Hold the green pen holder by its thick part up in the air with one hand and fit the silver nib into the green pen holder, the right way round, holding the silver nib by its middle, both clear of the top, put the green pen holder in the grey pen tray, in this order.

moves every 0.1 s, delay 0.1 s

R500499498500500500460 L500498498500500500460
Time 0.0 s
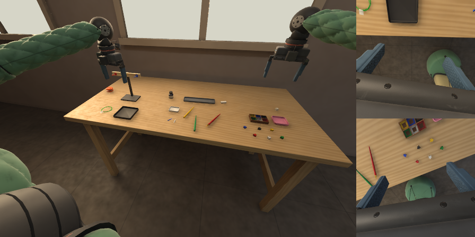C537 R616559410500600500591500458110e657520290 L419566423500600500591500458110e333538333

R499500498500500500460 L504500498500500500460
R497502497500499500460 L510503497499499501460
R493506495500499500460 L521507496497498502460
R488511492500499500460 L532513494496498502460
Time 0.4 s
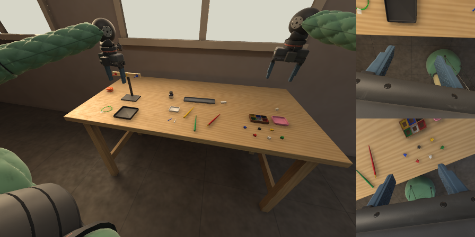C537 R615560410500600500591500459071e657520291 L422567422499600499591500459066e334537334

R485515491500498500460 L543518492494497502472
R482518489500497500477 L550522491493496503500e532473533
R480519489501497501500 L554523491492496503500e539470537
R479520488501497501500 L556523490492496503500e542474538
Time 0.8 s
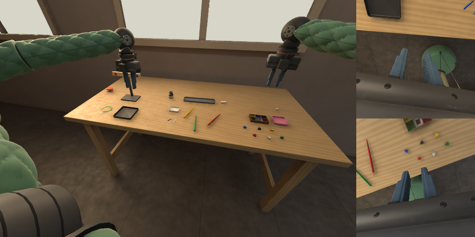C537 R608567406501600500592499462022e658523290 L440576420495599490593501463030e342530344

R478519488500497500500 L556524489492496502500e546479539
R477519488500497500500 L556524490492496502500e548482538
R478519489500497500500 L554523491493496502500e551486538
R480519489500498500500 L554523491493496502500e551491536
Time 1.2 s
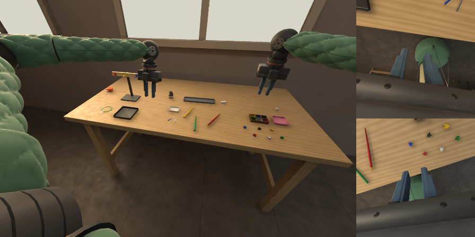C537 R598576402500600500594500465022e659526290 L463587416492597477595500469030e359520358

R479519489500497501500 L555523490492496502500e555494536
R479520488500497501500 L556523490492496502500e557499535
R479519488500497500500 L556523490492496502500e558502533
R480519489500497500500 L554523491492496501500e557506530
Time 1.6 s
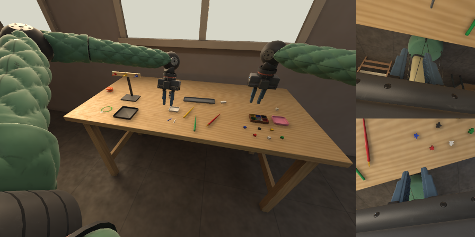C537 R589585398500600500595500469022e659530291 L486597412490593466597501474030e380516372

R478519488500497500500 L555524491492496501500e560510529
R479520488500498500500 L556523491492495501500e561514527
R479519488500497500500 L553524491493496501500e558518524
R479519489500497501500 L545525492494496501500e552520520
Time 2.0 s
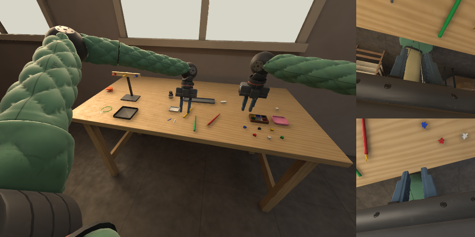C537 R580594393501600500596499473022e658533293 L509608409490588454598500480030e402518382

R480518489500497501500 L534525493495497500500
R481517490 L523525495497498500500
R486512492500498500500 L511520497499499500500
R490507494 L504514498
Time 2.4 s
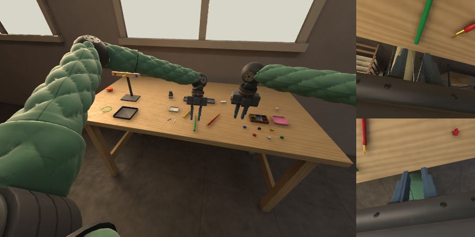C537 R571602389500600500597500477022e656537295 L522619407491585448599500484030e417525388

R495503495 L501508499
Re497503504
R501499499
hold
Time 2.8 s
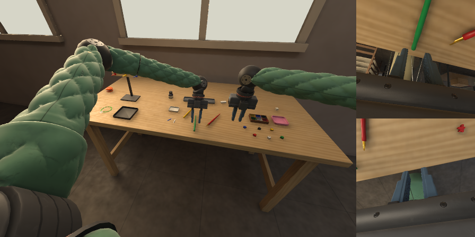C537 R570603388500600500597500478022e656538296 L523623407491585448599500484030e419528389

R500499499
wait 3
L500498498
R501497497 L500497497
hold
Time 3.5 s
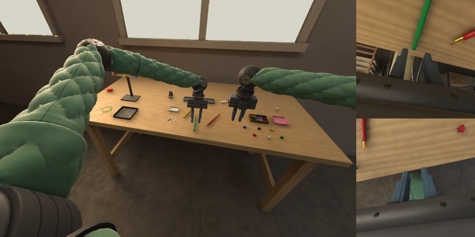C537 R570604388500600500597500478022e656538296 L523623407491585448599500484030e418528389

L501497498
hold
hold
L499501497500500500494
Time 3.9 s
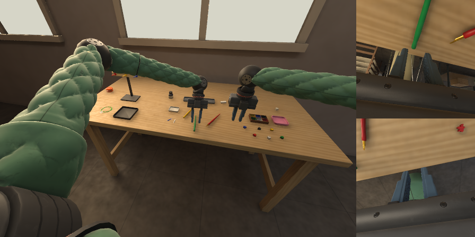C537 R570603388500600500597500478022e656538296 L523622407491585448599500484030e418528389

L498505496
L497510494e508508503
L498513494e508509503
L498515495500500500500e509512504
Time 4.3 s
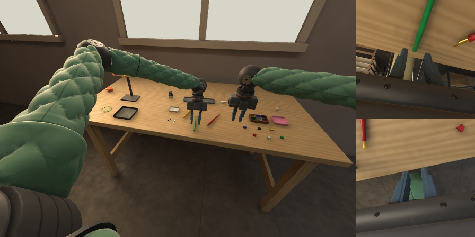C537 R570603388500600500597500478022e656538296 L522626405491585448599500484030e418529389

L499514496
L500509497
L500505498
hold
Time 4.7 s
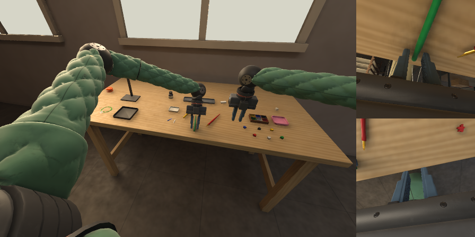C537 R570603388500600500597500478022e656538295 L521631404491585447599500484024e418531390

L500499499
L500498499500500500476
hold
hold
hold
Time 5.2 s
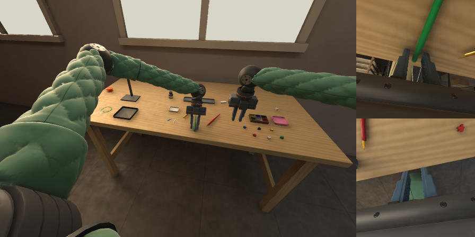C537 R570603388500600500597500478022e656538296 L521632404491585447599500484021e418532390

hold
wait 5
L501495499
R499499499 L500490499
R494500501 L498482500500499500500
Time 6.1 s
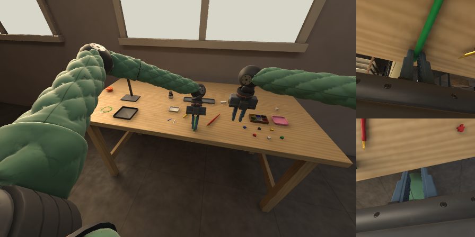C537 R570603388500600500597500478022e656538296 L521631404491585447599500484009e418532390

R487502504 L494476501500496499500e495494498
R476505510 L485473505500491498500
R465508515e472509530 L476474510500485498500
R454512520e463511537 L464478517501479497500
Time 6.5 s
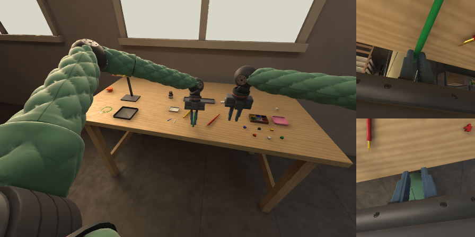C537 R564605391500600500597500478022e652539300 L518623405496585447600499490009e411528388

R449513523e458512539 L456483520501474496500
R446514524e454513539 L451484523501471495500
R447513523e453513536 L451485523502471496500e443507474
R448514522e450516535 L451486524503470496500e443513471
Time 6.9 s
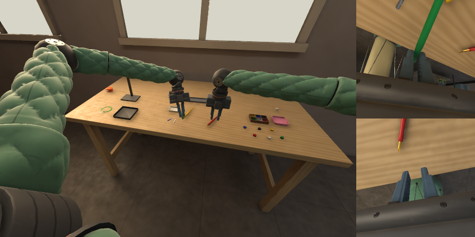C537 R544610400500600499597500478022e636541315 L501615414519585451596493526009e387527378

R448513523e448516533 L451485525503470496500e444521469
R447514524e444517532 L449485526504470497500
R447514524e442517530 L449485526504470498500
R448514523e441518527 L454486523504473498500
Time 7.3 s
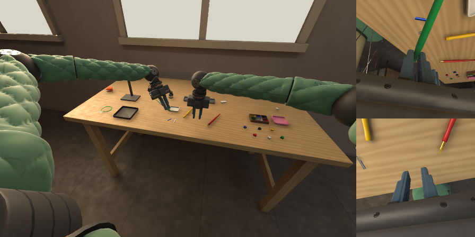C537 R521616411500600499597500478022e616545328 L480609425542585469575486564009e361533363

R449513523e441518523 L460487520504476498500
R454515520e444519519 L470492514503483499500
R464515516e452517514 L482494509502489500500e491510492
R476515511 L493496504e498512500
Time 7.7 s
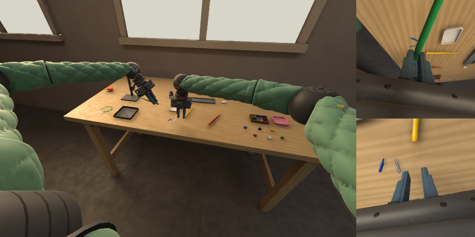C537 R501623420500600499597500478022e595551337 L463605434552585489549480585009e348537350

R486513506
R495510502 L501498498500500500500
R499507499
R501502499501500500500
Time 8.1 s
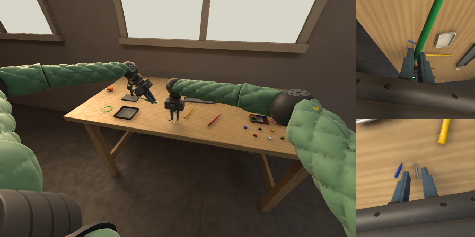C537 R493630424500600499597500478022e586555339 L461605435552585492545480587009e346541348

L500498499
hold
hold
hold
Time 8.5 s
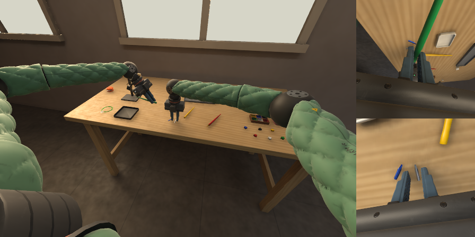C537 R493631424500600500597500478022e586555339 L461605435552585492545480587009e345541348

hold
hold
L501498498
R501498499
L501498498
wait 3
R501500498
R501502498
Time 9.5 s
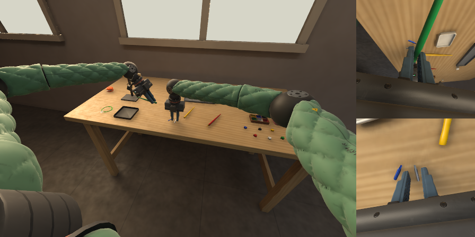C537 R493631424500600500597500478022e587555339 L461605435552585492545480587009e345541348

R501503498500501500500
R500503498
R500502499
hold
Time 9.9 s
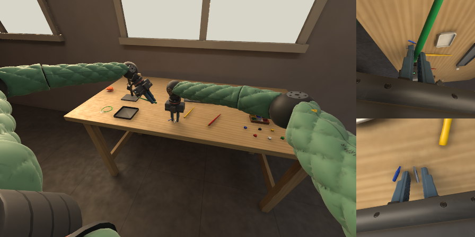C537 R493633424500600500597500477022e587557339 L461605435552585492545480587009e345541348

R501499499
R501500498
hold
R500498498
hold
hold
R501498499
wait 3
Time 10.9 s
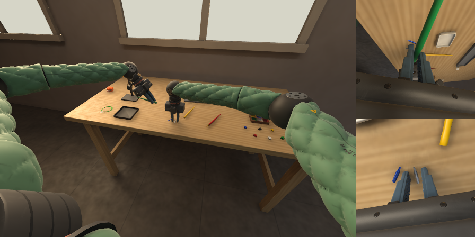C537 R494633424500600500597500477022e587557339 L461605435552585492545480587009e345541348

R500499499500500500478
hold
hold
hold
hold
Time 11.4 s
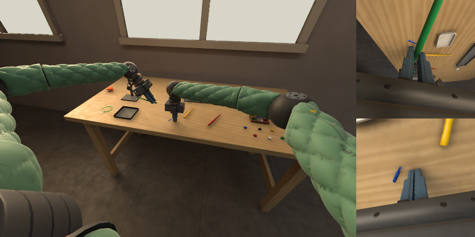C537 R493633424500600500597500477001e586557339 L461605435552585492545480587009e345541349

hold
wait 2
R501495498
R501490498500501500500
R503484497500505499500 L500498498502500499500
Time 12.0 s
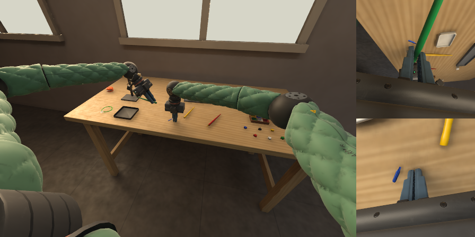C537 R493633424500600500597500477001e586557339 L461605435552585492545480587009e346541348

R505480496500510496500 L501498498503500498500
R509478493498518493500 L500498499506500497500
R512478490496526491500e484486504 L500498500508500496500
R515479488494532489500e485487502 L500498499510500494500
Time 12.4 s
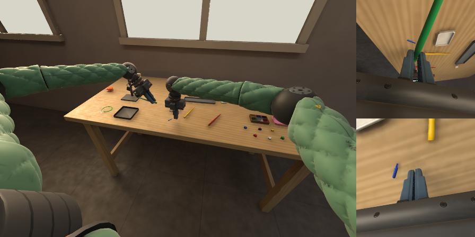C537 R495626423505600498593494462001e586552339 L462605435555584496545475586009e344542347

R517480486492536489500e483493504 L501498499512500493500
R517482485490538489500e484499503 L501498500513500493500
R516484485488537491500e487503502 L502498500512500493500
R515484484487537493500e490506503 L502497500513500493500
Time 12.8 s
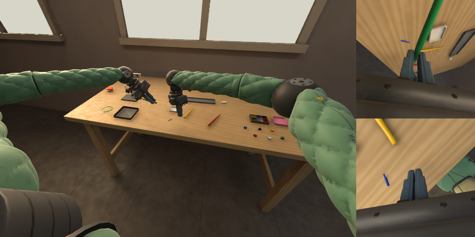C537 R502618418516597481560476424001e584546340 L462605436562578509542457580009e339545341

R514486484486538494500e495509501 L501498499513500493500
R513488484486538496500 L500498498513500493500
R512488486486537498500 L501497499512500493500
R511488487486536500500e514515497 L502496498512500494500
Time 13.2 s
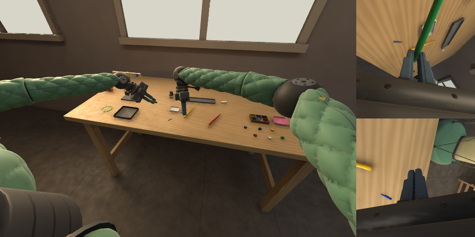C537 R508612411506590456510455411001e587547339 L462605436569568523536439571009e334549335

R508489488486534502500e515505496 L504497497511500494500
R506491491489528503500e514502496 L509498494509500495500
R502493494493520503500e510508497 L515498491507500496500
R499494497496512502500e501509500 L522497488
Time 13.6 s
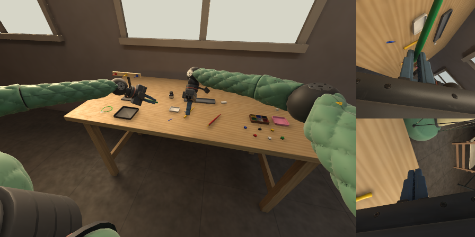C537 R511609407480580443471439426001e597548336 L464605436575558533531426560009e332552331

R497497499498505501500e491509504 L527498485502500499500
R495498501 L530498483e513493518
R495499501e484505505 L531499482e512496518
R496500501 L530499482e513496518
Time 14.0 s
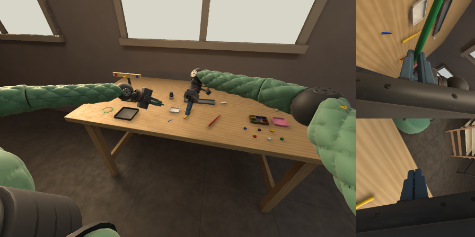C537 R510609407472577442464436432001e599551336 L474606430576555535529423557009e334550335

R496496501 L531496482
R496499500 L532498482
R496499501 L531499482
R496499501 L526498485
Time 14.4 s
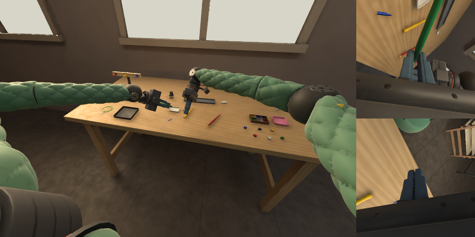C537 R508608408472577442464436432001e597550336 L487605424576555535529423557009e339547341

R496498500 L520498488
R498498499 L513498492
L508498494
L504498496
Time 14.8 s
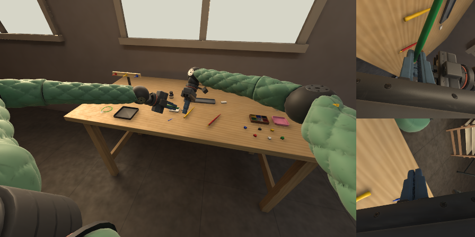C537 R506608409472577442464436432001e595550337 L494605419576555535529423557009e342546346

hold
R500498499 L501499498500500500500
hold
hold
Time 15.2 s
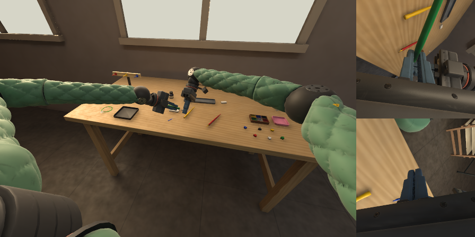C537 R506608409472577442464436432001e595550337 L496605419576555535529423557009e343546346

hold
hold
R500499498
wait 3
R499498500500500499500
R498497501499499498500
R497496502498498497500
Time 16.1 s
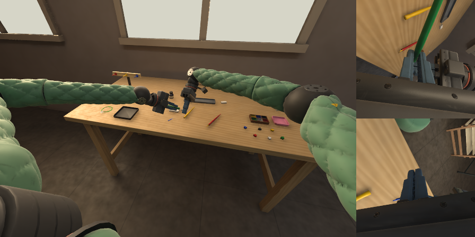C537 R506608409473577442464436432001e594550337 L496605419576555535529423557009e343546346

R497496502498497497500
R496497501
R497498501 L501498498
hold
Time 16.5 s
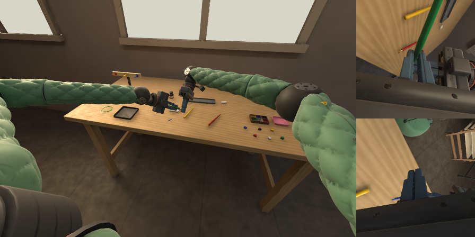C537 R505607411477576439464436433001e589549339 L496605419576555535529423557009e343546346

hold
hold
hold
R499498499500499499500
hold
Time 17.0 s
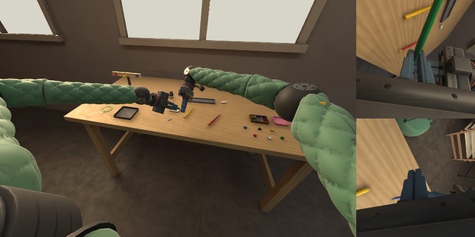C537 R504607411477576439464436433001e588549339 L496605419576555535529423557009e343546346

R498498499
R499498500
hold
R498498499
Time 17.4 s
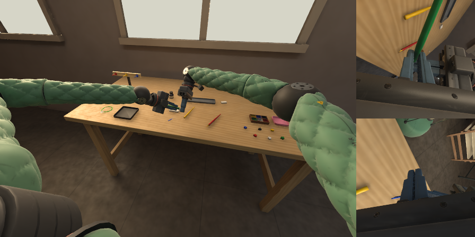C537 R503607411478576439464436432001e586549339 L496605419576555535529423557009e343546346

R498498499
R498499500
R498499500
R498498500
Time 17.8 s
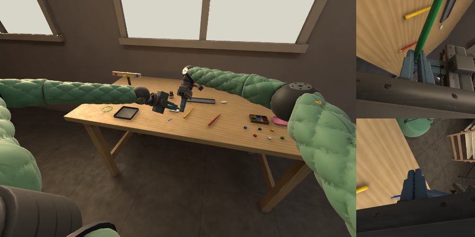C537 R503607412479576439464436432001e585549340 L496605419576555535529423557009e343546346

R497498500
hold
R497498500
R497498500
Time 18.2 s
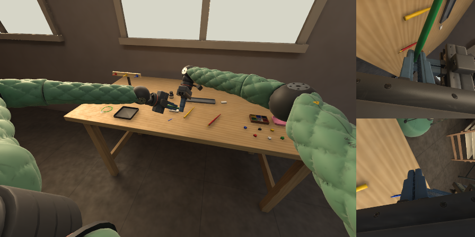C537 R502607412479576439464436432001e584550340 L495605419576555535529423557009e343546346

R496499500
R496499500
R496498500
R497498500
